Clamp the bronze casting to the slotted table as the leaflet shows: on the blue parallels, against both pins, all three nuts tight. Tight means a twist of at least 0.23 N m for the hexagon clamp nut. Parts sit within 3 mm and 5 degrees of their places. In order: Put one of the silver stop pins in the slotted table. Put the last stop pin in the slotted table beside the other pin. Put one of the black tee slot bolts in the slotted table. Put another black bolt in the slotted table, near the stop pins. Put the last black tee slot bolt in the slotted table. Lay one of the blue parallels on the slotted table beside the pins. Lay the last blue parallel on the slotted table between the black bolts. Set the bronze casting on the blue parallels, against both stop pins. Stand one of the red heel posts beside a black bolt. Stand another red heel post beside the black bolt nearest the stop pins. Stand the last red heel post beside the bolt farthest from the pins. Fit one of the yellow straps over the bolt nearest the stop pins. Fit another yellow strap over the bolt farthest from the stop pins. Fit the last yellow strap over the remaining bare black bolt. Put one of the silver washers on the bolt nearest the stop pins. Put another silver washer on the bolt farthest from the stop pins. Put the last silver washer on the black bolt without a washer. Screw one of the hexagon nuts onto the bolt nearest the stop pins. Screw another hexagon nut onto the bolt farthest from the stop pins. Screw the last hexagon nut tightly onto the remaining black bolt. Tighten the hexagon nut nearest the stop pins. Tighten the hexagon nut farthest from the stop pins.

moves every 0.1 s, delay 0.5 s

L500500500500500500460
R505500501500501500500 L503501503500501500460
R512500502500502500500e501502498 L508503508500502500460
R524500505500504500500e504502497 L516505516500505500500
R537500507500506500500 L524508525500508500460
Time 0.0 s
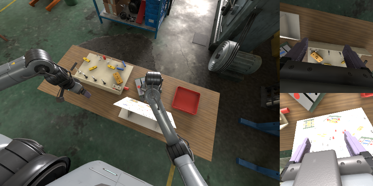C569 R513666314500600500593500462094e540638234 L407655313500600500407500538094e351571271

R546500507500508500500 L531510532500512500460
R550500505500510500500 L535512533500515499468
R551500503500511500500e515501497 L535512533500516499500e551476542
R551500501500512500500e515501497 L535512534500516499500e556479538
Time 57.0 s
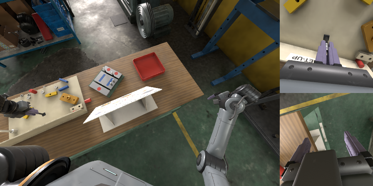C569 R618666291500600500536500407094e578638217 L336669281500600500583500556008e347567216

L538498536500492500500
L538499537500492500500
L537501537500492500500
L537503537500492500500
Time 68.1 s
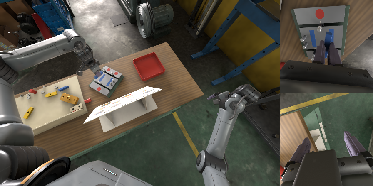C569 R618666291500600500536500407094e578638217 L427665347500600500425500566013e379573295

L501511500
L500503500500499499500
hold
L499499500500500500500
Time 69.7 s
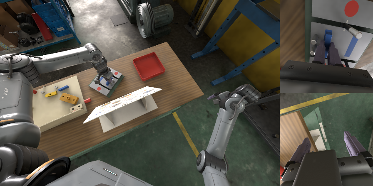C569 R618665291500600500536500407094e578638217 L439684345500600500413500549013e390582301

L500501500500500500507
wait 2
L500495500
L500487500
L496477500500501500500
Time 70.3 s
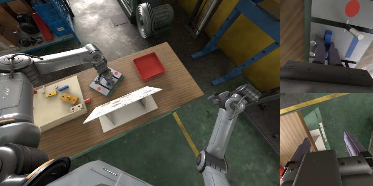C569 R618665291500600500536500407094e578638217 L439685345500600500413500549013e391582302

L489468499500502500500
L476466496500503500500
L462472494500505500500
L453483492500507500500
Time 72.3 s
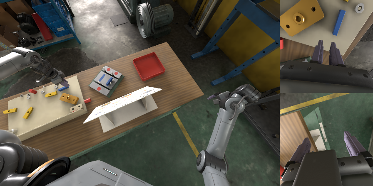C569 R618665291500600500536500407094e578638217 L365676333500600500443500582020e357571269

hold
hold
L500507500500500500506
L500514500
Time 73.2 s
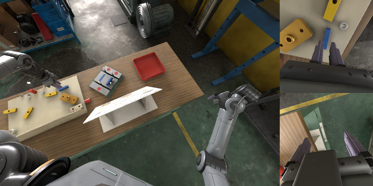C569 R618665291500600500536500407094e578638217 L350679331500600500448500586020e356571268

hold
L500499501
hold
L500500500500500500474
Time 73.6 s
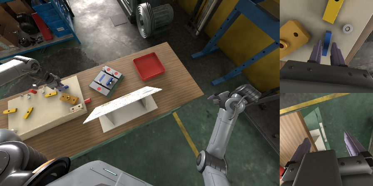C569 R618665291500600500536500407094e578638217 L351688331500600500448500586026e358574271

L500500500
hold
hold
hold
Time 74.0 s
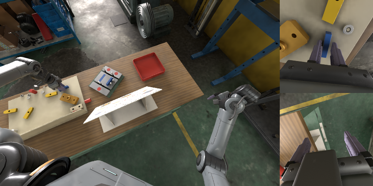C569 R618666291500600500536500407094e578638217 L351689331500600500448500586026e359574272

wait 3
L500499500
L502494501
L507489502500499500500
L521489506500497500500
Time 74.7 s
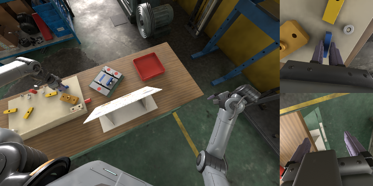C569 R618666291500600500536500407094e578638217 L351689331500600500448500586014e359574272

L535492509500495500500
L544495512500493500500
L547495513500491499500
L548495512500490499500
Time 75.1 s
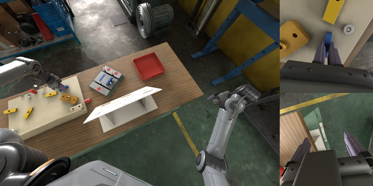C569 R618666291500600500536500407094e578638217 L351688331500600500448500586013e358574272

L549495512500490500500
L549496512500490500500
L549495513500489500500
L548495513500489500500e519502522
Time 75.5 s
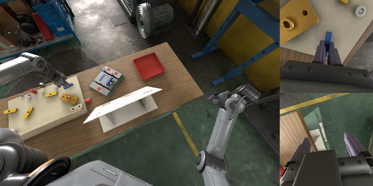C569 R618666291500600500536500407094e578638217 L365685334500600500442500582013e359574273

L548495513500489500500e522501524
L548495513500490499500
L548495512500490499500
L546495511500491500500
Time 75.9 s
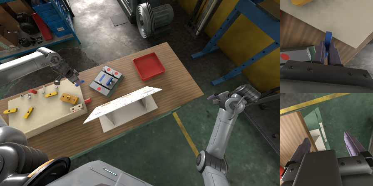C569 R618666291500600500536500407094e578638217 L383683339500600500432500573013e364575280

L543496511500493500500
L532497508500495500500
L520498505
L509498503500499500500
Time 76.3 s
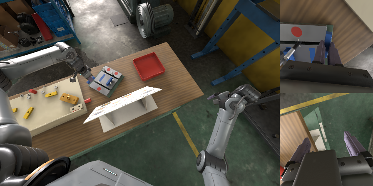C569 R618666291500600500536500407094e578638217 L408681346500600500419500559013e374577290

hold
hold
hold
L493502504500501500500
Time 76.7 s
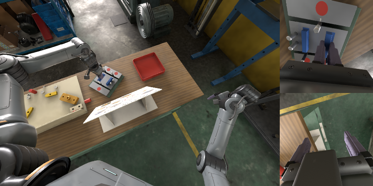C569 R618666291500600500536500407094e578638217 L426679350500600500413500549013e384579298

L487505508
L488509507
L492513504
L496513502500501500500
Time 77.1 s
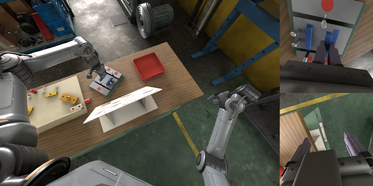C569 R618666291500600500536500407094e578638217 L428679351500600500412500548013e386579299

L499509501
L500504501
L500501500
hold
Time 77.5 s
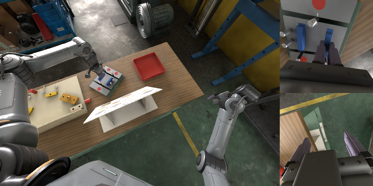C569 R618666291500600500536500407094e578638217 L424681353500600500413500549013e386580299

hold
L500501500500500500540
L500501500500500500540
L500501500500500500540
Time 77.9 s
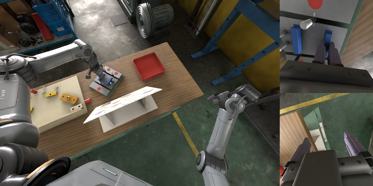C569 R618666291500600500536500407094e578638217 L423685354500600500413500550013e387582300

L500501500500500500540
L500501500500500500540
L500500500500500500534
hold
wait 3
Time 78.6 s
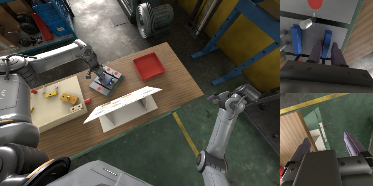C569 R618666291500600500536500407094e578638217 L423685354500600500413500550036e387582300

L499496500
L499489499
L495478496500505500500
L489466491500512500500e480480490
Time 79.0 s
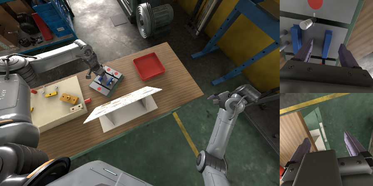C569 R618666291500600500536500407094e578638217 L423686354500600500413500550070e387582300

L483464487500517500500e475478485
L477471482500519500500
L472484477500522500500
L465497472500525500500
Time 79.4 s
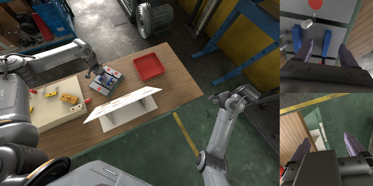C569 R618666291500600500536500407094e578638217 L423683354500600500413500550070e386581299

L461505469499527500500
L460508468499528500500
L461508469500529500500
L461508469500528500500
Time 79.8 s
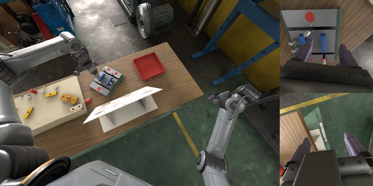C569 R618665291500600500536500407094e578638217 L416669348500600500427500569070e376573293

L461509469500527500500
L460509469500526500500
L460508469500524500500
L463507470500521500500
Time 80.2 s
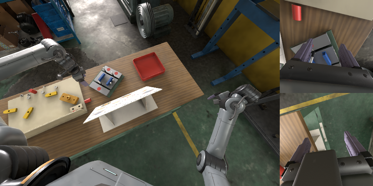C569 R618665291500600500536500407094e578638217 L402669337500600500456500590070e363571279

L469506475500516500500
L479505483500510500500
L488503491500505500500
hold
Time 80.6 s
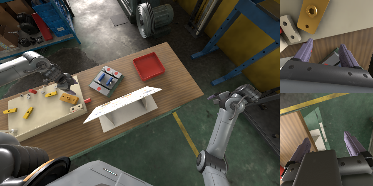C569 R618665291500600500536500407094e578638217 L382673321500600500501500600070e354569263

L499500499
hold
hold
L500505500
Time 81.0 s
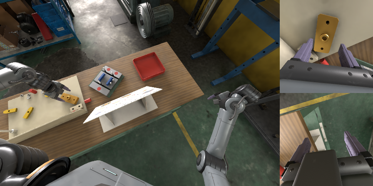C569 R618665291500600500536500407094e578638217 L369676310500600500526500597070e349566251

L500511500
L501517501
L501520501
L500521500
L499518500
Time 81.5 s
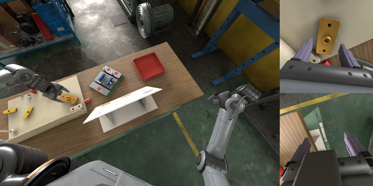C569 R618665291500600500536500407094e578638217 L367676309500600500527500596070e349566250

L500513499
L500508500
hold
L500501500
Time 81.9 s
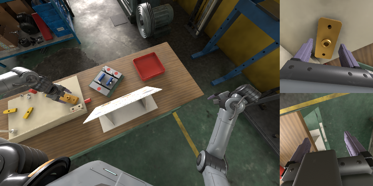C569 R618665291500600500536500407094e578638217 L367683309500600500527500596070e350567254

hold
hold
L500500500500501500460
L500500500500501500460
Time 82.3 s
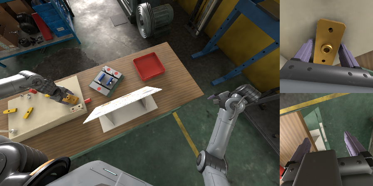C569 R618665291500600500536500407094e578638217 L367689309500600500527500596070e351569258

L500500500500500500460
hold
L500500500500500500460
L500500500500500500490
L502496501500500500490
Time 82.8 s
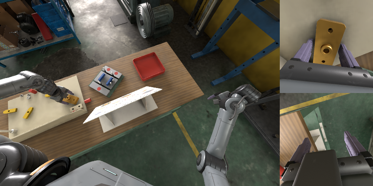C569 R618665291500600500536500407094e578638217 L367690309500600500528500596070e351569258

L504489503500500500490
L513480510500501500500
L526474520501502500500
L538469527501503500500
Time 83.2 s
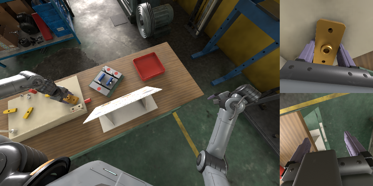C569 R618665291500600500536500407094e578638217 L367690309500600500528500596058e351569258

L543469529500505500500
L542471530500505500500
L542473529500505500500
L542473529501505500500e516499530
